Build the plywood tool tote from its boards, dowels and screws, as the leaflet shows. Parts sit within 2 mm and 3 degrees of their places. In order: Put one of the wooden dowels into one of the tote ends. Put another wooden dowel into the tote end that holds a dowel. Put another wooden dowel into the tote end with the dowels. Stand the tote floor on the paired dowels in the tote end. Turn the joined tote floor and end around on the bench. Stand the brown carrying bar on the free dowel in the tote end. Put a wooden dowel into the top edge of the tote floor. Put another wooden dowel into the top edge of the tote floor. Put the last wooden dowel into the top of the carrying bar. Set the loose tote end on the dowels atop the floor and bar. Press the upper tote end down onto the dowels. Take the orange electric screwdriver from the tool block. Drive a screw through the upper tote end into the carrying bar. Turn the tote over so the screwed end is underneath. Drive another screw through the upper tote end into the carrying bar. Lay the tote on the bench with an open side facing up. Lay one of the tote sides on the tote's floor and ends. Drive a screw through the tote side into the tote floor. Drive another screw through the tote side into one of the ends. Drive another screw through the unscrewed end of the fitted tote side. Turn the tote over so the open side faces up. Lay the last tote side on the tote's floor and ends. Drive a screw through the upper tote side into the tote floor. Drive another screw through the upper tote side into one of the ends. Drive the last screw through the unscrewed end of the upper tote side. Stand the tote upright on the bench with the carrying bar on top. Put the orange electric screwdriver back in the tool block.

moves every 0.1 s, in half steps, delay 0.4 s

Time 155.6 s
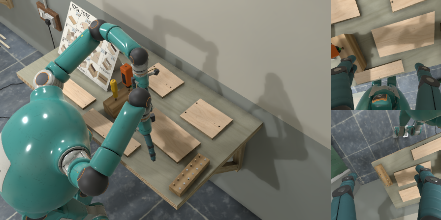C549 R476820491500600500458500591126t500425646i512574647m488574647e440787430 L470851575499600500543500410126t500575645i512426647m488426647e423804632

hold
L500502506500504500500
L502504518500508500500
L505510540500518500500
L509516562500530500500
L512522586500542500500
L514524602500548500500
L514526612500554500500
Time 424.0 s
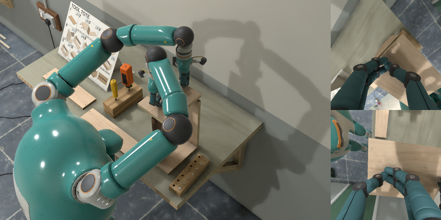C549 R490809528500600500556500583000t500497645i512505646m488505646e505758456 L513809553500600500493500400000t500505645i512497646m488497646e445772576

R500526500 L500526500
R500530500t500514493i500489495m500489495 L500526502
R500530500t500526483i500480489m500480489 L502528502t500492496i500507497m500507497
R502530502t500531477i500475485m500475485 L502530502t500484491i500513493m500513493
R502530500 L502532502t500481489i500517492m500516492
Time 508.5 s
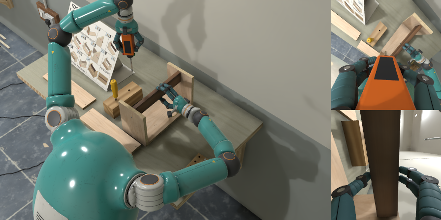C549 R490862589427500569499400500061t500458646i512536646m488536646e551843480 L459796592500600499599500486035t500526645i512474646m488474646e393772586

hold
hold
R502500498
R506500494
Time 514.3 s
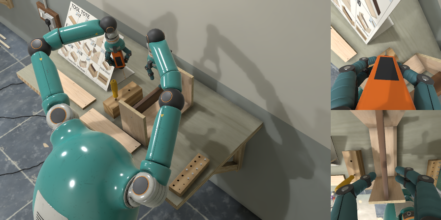C549 R487840587500600499573500432042t500470645i512529647m488529647e502794516 L441847627509599511599490511035t500526645i512474646m488474646e366796593

R500500498
hold
hold
hold
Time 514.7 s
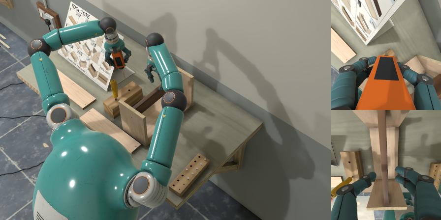C549 R487843588500600500574500432042t500470645i512529647m488529647e503795516 L440847628509599511599490512035t500526645i512474646m488474646e366796593

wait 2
L500494498
hold
L500494498t500464483m500531487
hold
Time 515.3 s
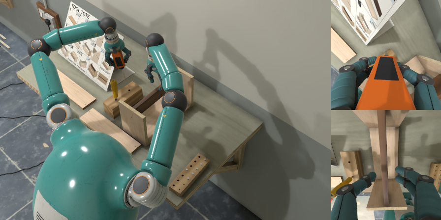C549 R487843588500600500574500432042t500470645i512529647m488529647e503795515 L440847628509599511599490512035t500526645i512474646m488474646e366796593

hold
R500504502
R500508502
R498516502
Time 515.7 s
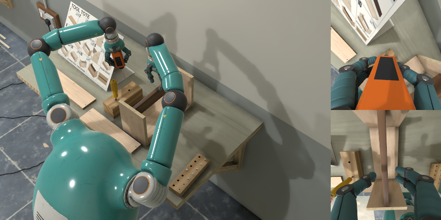C549 R487843588500600500574500432042t500470645i512529647m488529647e503795515 L440847627509599511599490512035t500526645i512474646m488474646e366796593

R498524502
R498534502
R498540504500502500500
R498542502
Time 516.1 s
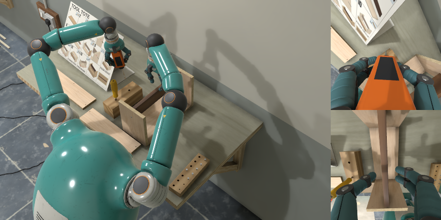C549 R487845588500600500574500432042t500470645i512529647m488529647e503796516 L440847627509599511599490512035t500526645i512474646m488474646e366796593

R498542500
R500540498
R500532500
R500522500
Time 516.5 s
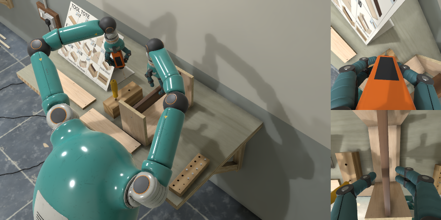C549 R486853589500600500573500432042t500470645i512529647m488529647e505799517 L440847627509599511599490512035t500526645i512474646m488474646e366796593

R500514500
R500506500
hold
hold
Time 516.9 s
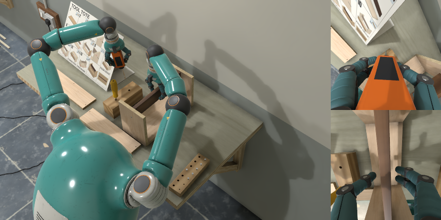C549 R486860589500600500573500432042t500470645i512529647m488529647e507802517 L440847627509599511599490512035t500526645i512474646m488474646e366796593

Rt500504500i500495500m500495500
hold
Rt500504500i500495500m500495500
Rt500504500i500495500m500495500
Rt500504500i500495500m500495500
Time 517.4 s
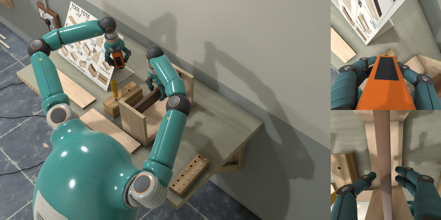C549 R486861589500600500573500432041t500470645i512528647m488528647e507803517 L440847627509599511599490512035t500526645i512474646m488474646e366796593

Rt500504500i500495500m500495500
Rt500504500i500495500m500495500
Rt500504500i500495500m500495500
Rt500504500i500495500m500495500
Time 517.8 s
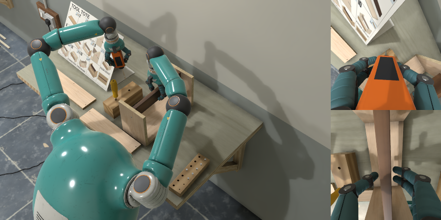C549 R486861589500600500573500432029t500476645i512521647m488521647e507803517 L440847627509599511599490512035t500526645i512474646m488474646e366796593

Rt500504500i500495500m500495500
Rt500504501i500500499m500500499
Rt500504500i500501499m500501499
Rt500505498i500494498m500493498
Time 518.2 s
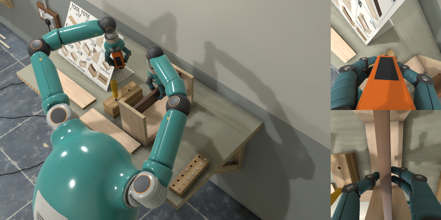C549 R486861589500600500573500432019t500481645i512517647m488517647e507803517 L440847627509599511599490512035t500526645i512474646m488474646e366796593

Rt500518491i500482493m500481493
Rt500529482i500472487m500472487
Rt500532479i500470485m500470485
L498498500
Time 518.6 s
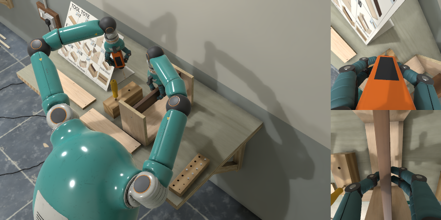C549 R486861589500600500573500432014t500485645i512516646m488516647e507803517 L440847627509599511599490512035t500526645i512474646m488474646e366796593

hold
Rt500531480
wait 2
R506496494504500504500
R514492488508500510500e546482477
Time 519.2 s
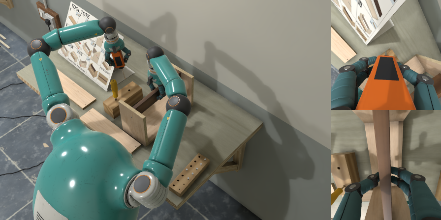C549 R486861589500600500573500432011t500486644i512514646m488514646e507803517 L440847627509599511599490512035t500526645i512474646m488474646e366796593

R529486473514500518500e587482452
R545482461523500526500t500533479i500473486m500473486e621486427 Le500494498
R559480449531500535500
R567484443535500539500
R569494439537500541500
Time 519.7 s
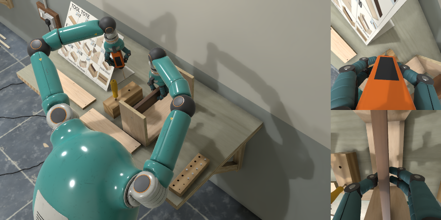C549 R488860586494600506573508432011t500484644i512513646m488513646e516801512 L440847628509599511599490512035t500526645i512474646m488474646e366796593

R569502439537500541500
R569512439537500541500
R567520441537500543500
R563530445537500541500
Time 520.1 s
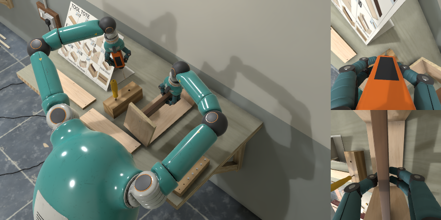C549 R500858575469590529566543439011t500484644i512513646m488513646e545804489 L440847627509599511599490512035t500526645i512474646m488474646e366795593

R559538447535500541500e530596387
R555544453535500541500
R551550457537500539500
R545552463535500535500i500474487
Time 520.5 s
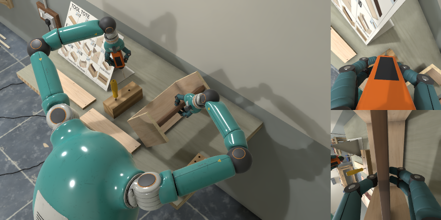C549 R513861563445566551548575455011t500484644i512513646m488513646e560822461 L440847627509599511599490512035t500526645i512474646m488474646e366795593

R537550469531500533500
R530546477529500531500
R524542482525500527500
R512534490520500522500
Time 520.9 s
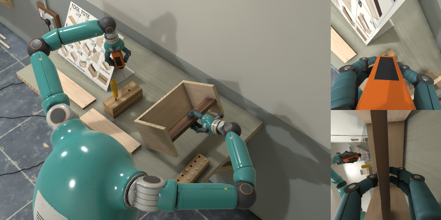C549 R524871553431534564525594477011t500485644i512513646m488513646e560845442 L440847627509599511599490512035t500526645i512474646m488474646e366795593

R500524498516500518500
R486516510512500512500
R472508523508498508500
R465498531
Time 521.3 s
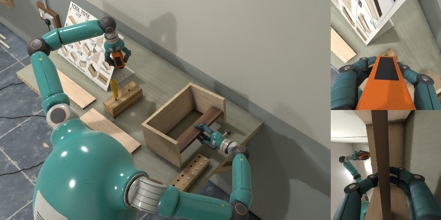C549 R529881549427509568506600494011t500485644i512513646m488513646e554864438 L440847627509599511599490512035t500526645i512474646m488474646e366795593

R461496533
R461496533
R463498531e497504526
R469498527
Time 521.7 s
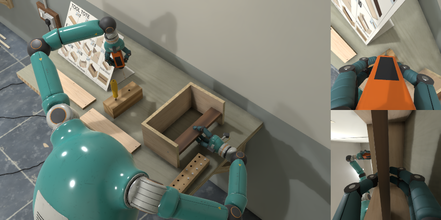C549 R525883553427500568500600499011t500485644i512513646m488513646e551870442 L440847627509599511599490512035t500526645i512474646m488474646e366795593

R474498521
R484500512
R492500506
hold
